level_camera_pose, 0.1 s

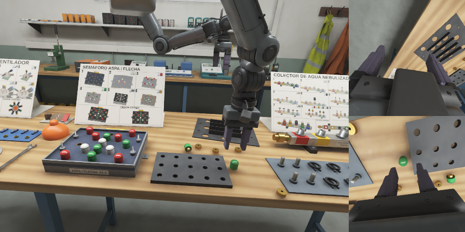R 203 302 516, -1 100 0, -100 -1 5, 41. L 255 128 1056, 0 100 0, 31 0 -95, 94. Base. Camera 399, 2 38 93, 100 -4 0
R551575379499600500400499505041 L564532514500600500531500405094 B500500500

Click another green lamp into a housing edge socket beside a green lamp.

R553581379500600500400500505041
